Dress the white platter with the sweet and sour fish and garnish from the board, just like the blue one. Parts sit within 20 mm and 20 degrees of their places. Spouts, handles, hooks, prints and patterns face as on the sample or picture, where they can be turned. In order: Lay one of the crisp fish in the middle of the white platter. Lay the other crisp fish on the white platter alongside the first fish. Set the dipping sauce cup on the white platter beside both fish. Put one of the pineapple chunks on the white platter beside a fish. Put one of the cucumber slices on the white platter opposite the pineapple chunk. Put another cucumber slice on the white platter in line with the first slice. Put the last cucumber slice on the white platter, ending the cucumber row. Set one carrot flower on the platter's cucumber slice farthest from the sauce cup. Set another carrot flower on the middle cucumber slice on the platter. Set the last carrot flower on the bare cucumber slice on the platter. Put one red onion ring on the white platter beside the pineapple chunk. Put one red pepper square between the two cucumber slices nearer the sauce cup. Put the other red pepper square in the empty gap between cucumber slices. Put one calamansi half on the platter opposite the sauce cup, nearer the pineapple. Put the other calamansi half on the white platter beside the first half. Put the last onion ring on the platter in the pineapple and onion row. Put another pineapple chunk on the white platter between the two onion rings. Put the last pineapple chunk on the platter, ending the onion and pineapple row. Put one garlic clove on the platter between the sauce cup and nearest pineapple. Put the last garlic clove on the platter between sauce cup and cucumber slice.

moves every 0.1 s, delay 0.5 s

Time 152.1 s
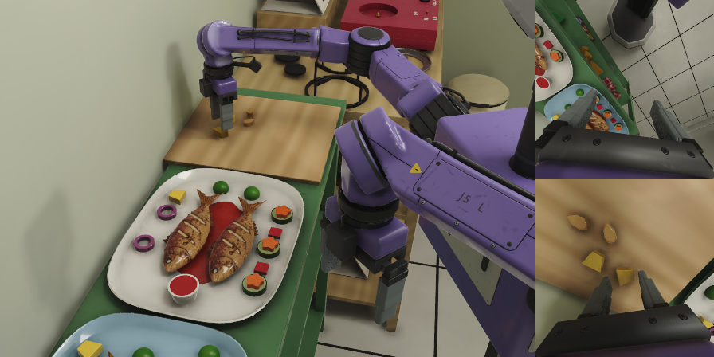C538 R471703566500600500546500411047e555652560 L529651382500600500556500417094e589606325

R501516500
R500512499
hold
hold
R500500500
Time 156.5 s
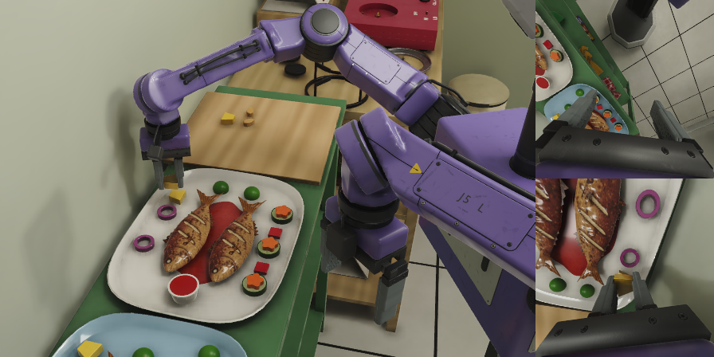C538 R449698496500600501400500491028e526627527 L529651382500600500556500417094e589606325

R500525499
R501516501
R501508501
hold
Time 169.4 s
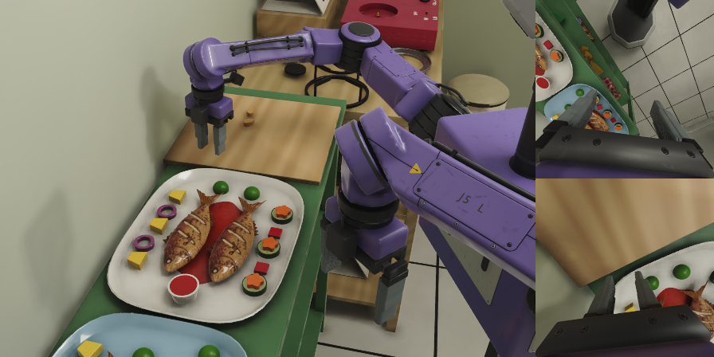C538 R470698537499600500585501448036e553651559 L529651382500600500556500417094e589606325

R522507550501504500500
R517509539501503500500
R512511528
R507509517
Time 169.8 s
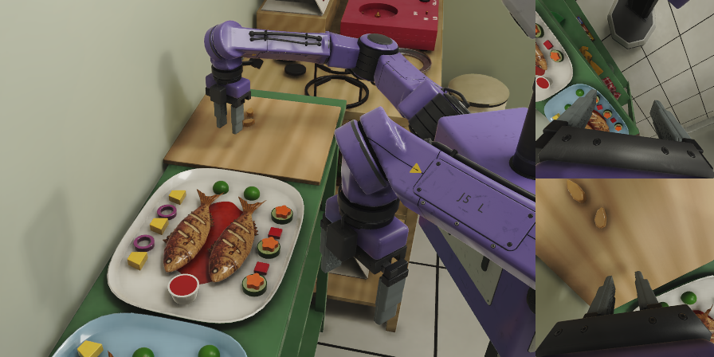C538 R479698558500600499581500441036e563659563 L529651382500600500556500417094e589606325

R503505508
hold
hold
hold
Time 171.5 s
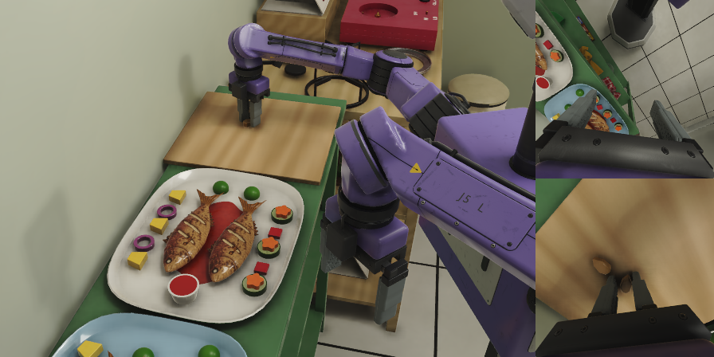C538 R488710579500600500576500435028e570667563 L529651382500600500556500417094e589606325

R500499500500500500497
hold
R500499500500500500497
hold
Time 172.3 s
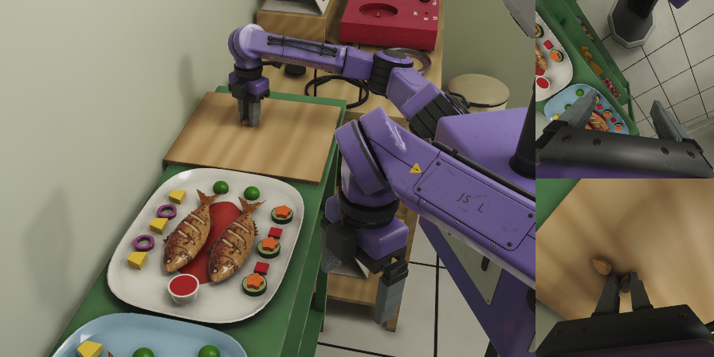C538 R488710579500600500576500435020e570667563 L529651382500600500556500417094e589606325

R500500500500500500509
R500499500
R500493500
R500485498
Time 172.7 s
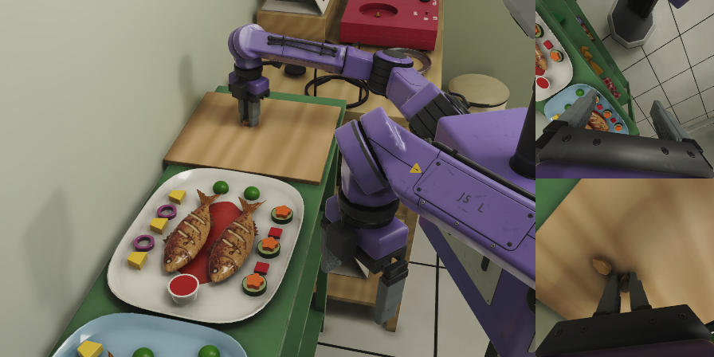C538 R488710579500600500576500435019e569667563 L529651382500600500556500417094e589606325

R498476490500501500500
R494471480500504500500
R489473463500511500500
R484479449500519499500
R482488440500526499500
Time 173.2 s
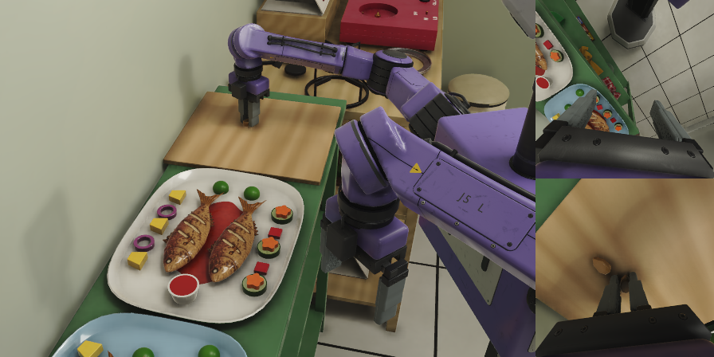C538 R488709579500600500576500435019e569667563 L529651382500600500556500417094e589606325

R480494437499530500500
R480498436499532500500
R481500436499534500500
R481500436499534500500
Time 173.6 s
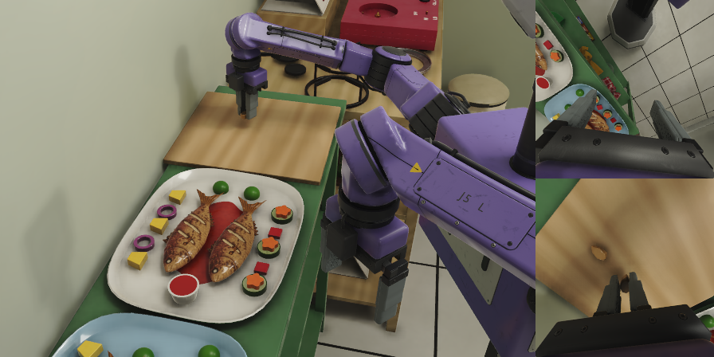C538 R486701573499600500573501431019e568664563 L529651382500600500556500417094e589605325

R481501436499534501500
R480500436500534501500
R480500435500534501500
R480500435499534500500e464476477
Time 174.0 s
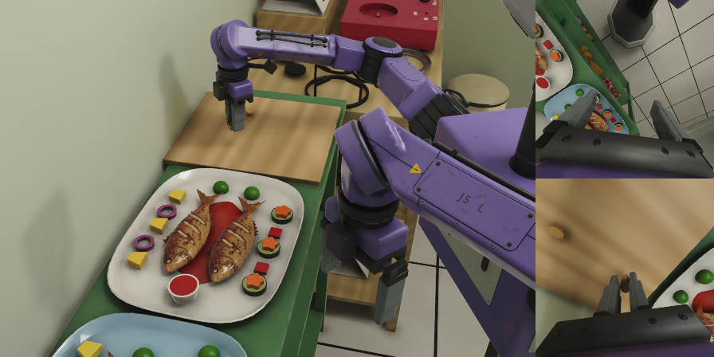C538 R479698549500600501541501409019e559656561 L529651382500600500556500417094e589605325

R480500435499534500500
R479500436499533501500
R479500436499533501500
R480500436499534501500
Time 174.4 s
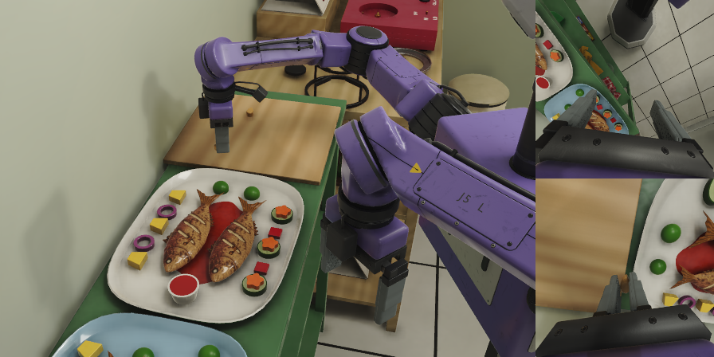C538 R472698526500600501501501400019e548647556 L529651382500600500556500417094e589605325

R480500435499534501500e466480456
R480500435500534501500e468484453
R479500436500534501500e470486449
R479500436500534501500e472488445
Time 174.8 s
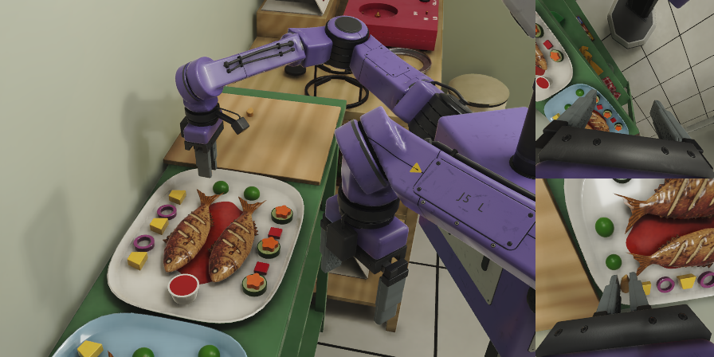C538 R466698504501600501462501408019e536639545 L529651382500600500556500417094e589605325

R479500436499534501500e475491442
R479501435499532501500e478496440
R479504436499530501500e480502438
R480511440500523501500e484509440
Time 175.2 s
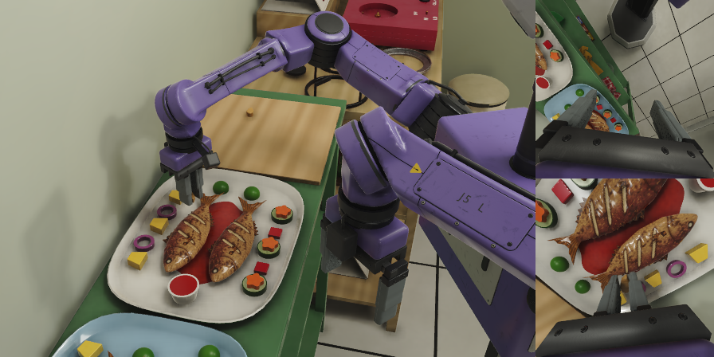C538 R459698481501600501428501431019e524632529 L529651382500600500556500417094e589606325

R483518447500516501500e487516446
R488526464500509501500e490520463
R493531482
R497529496
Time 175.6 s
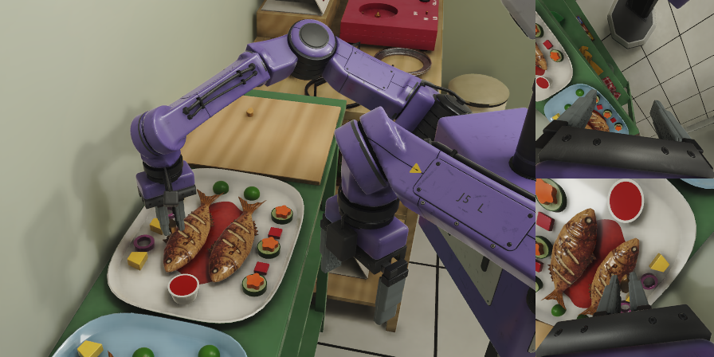C538 R453698459501600501407501464019e516630507 L529651382500600500556500417094e589605325

R499523501499500501500
hold
R500505500
hold
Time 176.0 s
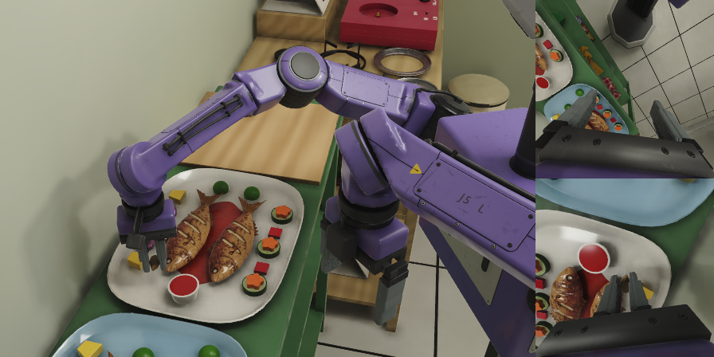C538 R448705442501600501402501482019e512636492 L529651382500600500556500417094e589605325

hold
hold
R500500501500500500510
R500500500500500500508
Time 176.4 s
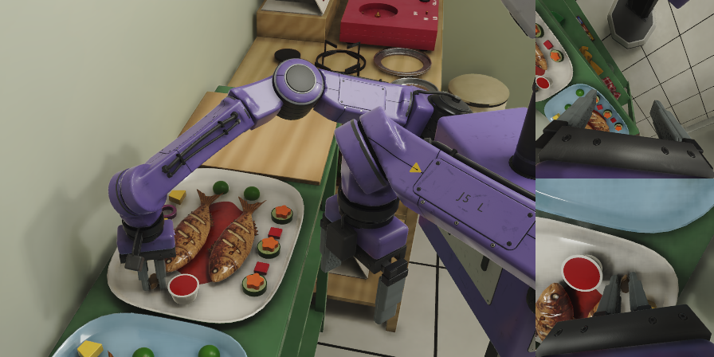C538 R448712442500600500401500483019e512638492 L529651382500600500556500417094e589605325

R500500500
hold
R500499500
R500493500
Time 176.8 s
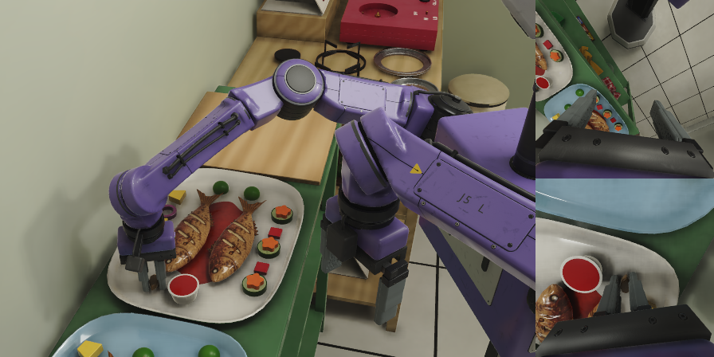C538 R448712441500600500401500483019e512638492 L529651382500600500556500417094e589606325

R500484501
R502473505
R504466513
R509469530500501500500e510480532
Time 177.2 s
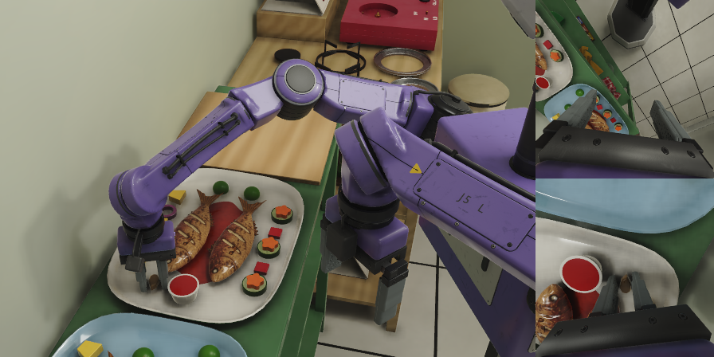C538 R448712442500600500401500483027e512638492 L529651382500600500556500417094e589606325

R514477548e514481548
R518487560500502500500e518485558
R519494565500503500500e521489558
R519498566500504499500e524494556
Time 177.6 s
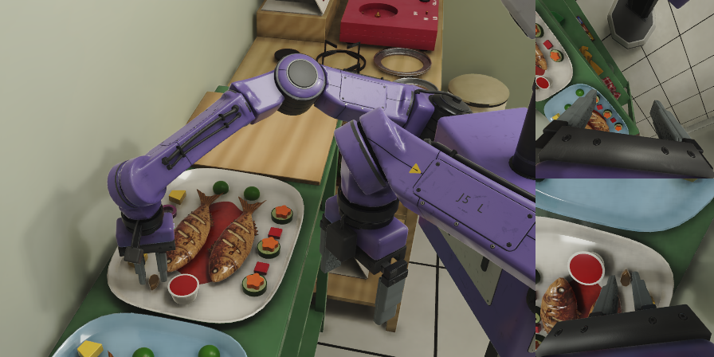C538 R448706442500600500401500483027e512636493 L529651382500600500556500417094e589606325

R520500566500504499500e526498554
R520500566501504499500e528501551
R520501566501504499500e530505549
R519501566500504499500e531509546
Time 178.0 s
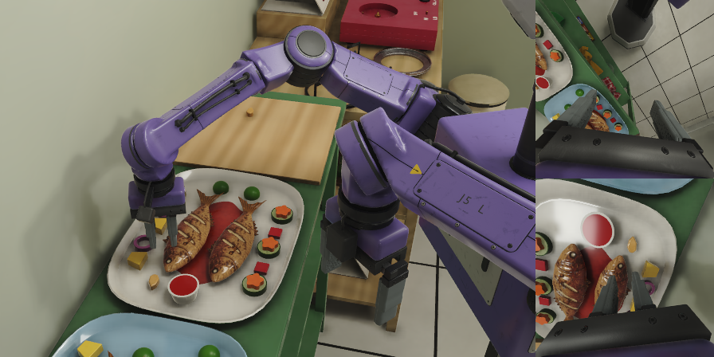C538 R453698461499600500401499485027e518628512 L529651382500600500556500417094e589606325

R519501566500504499500e533513544
R519501566501504499500e534516541
R520500565501504500500e535520538
R519501566501504500500e535524535
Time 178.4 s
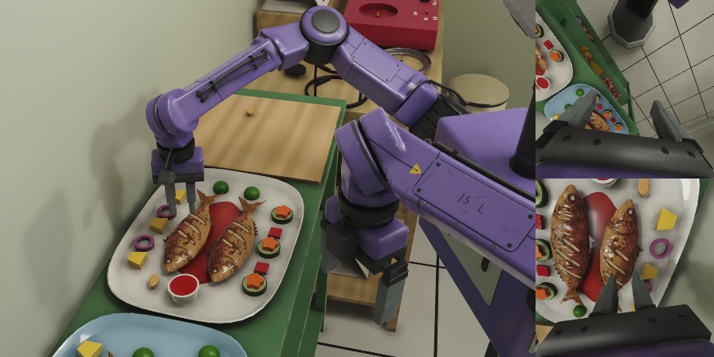C538 R459698484499600500401499490027e528628531 L529651382500600500556500417094e589606325

R519501566501505499500e535529532
R519501566500505499500e534531528
R519501566501504499500e533534524
R520501566501504499500
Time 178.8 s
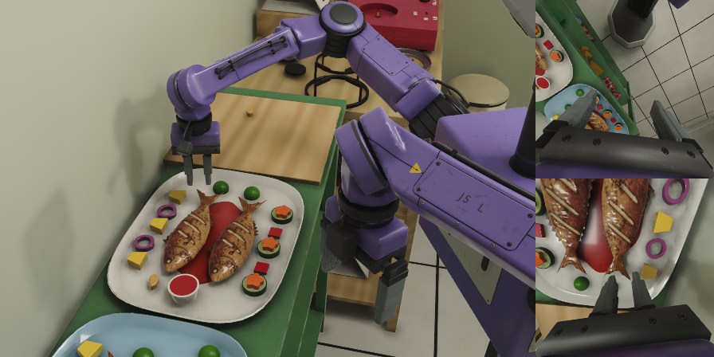C538 R464698504500600500400499494027e536632543 L529651382500600500556500417094e589605325

R520501566501504499500
R520501566501504499500
R519501567501504500500
R519501567501504499500e517527505
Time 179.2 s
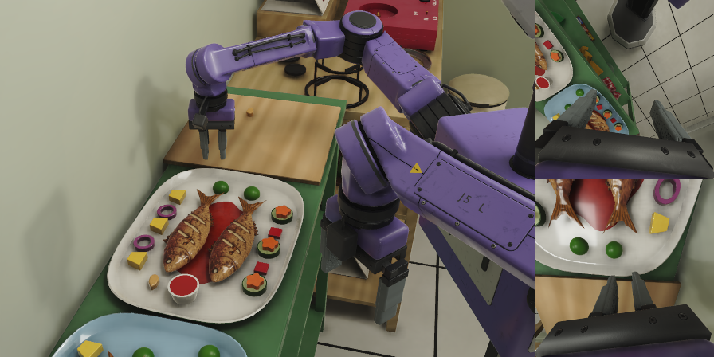C538 R471698530499600499400499500027e551644557 L529651382500600500556500417094e589606325

R519501567501504499500e514519503
R520502565501504499500e511513502
R519503563501504499500
R517505556
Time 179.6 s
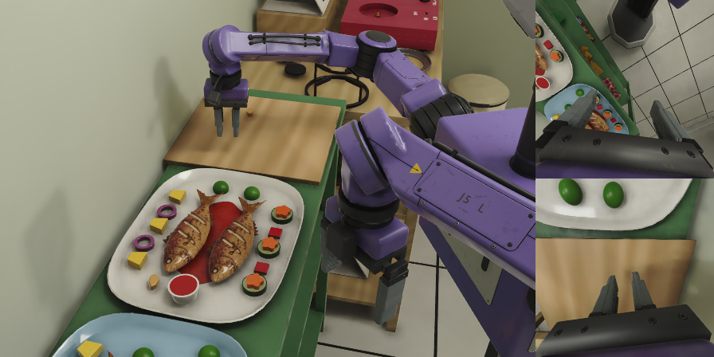C538 R478698553499600499400499504027e560658562 L529651382500600500556500417094e589606325

R514508547501502500500
R511510535501501500500
R507510524
R504507513
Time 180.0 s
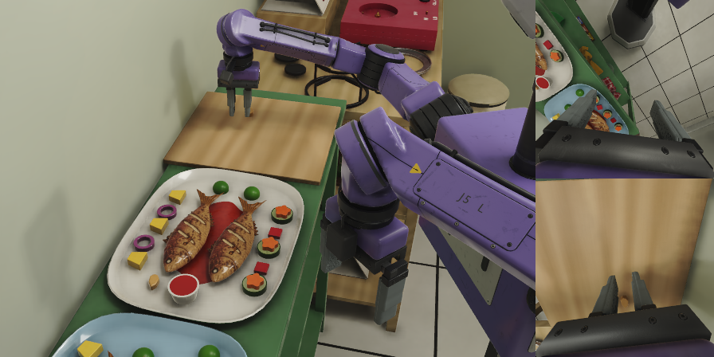C538 R483699573499600499400500508027e564663563 L529651382500600500556500417094e589606325

hold
hold
hold
R500505500
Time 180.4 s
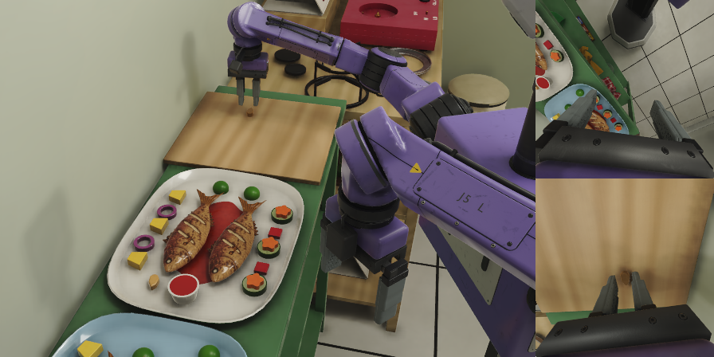C538 R487701588500600499401500511027e565665563 L529651382500600500556500417094e589606325

R499510499500499500500
R499516499
R499517499
R500516499
R500512499
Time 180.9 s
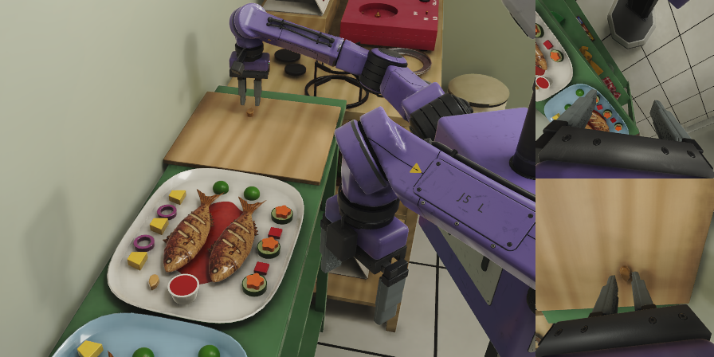C538 R488703590500600500401500511027e565666563 L529651382500600500556500417094e589606325

hold
R500503500
hold
hold
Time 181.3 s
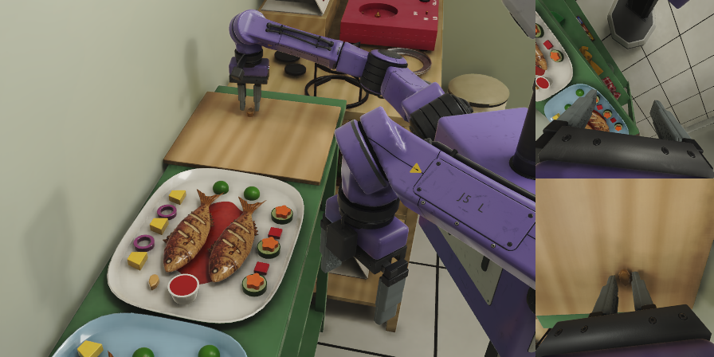C538 R488708590500600500400500510027e566667563 L529651382500600500556500417094e589606325

hold
R500499500500500500497
hold
R500500499500500500497
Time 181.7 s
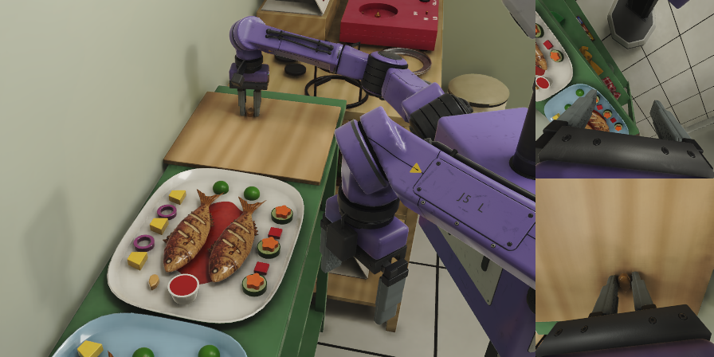C538 R488710590500600500400500510027e566667563 L529651382500600500556500417094e589606325

hold
R501500500500500500497
hold
hold
R500500500
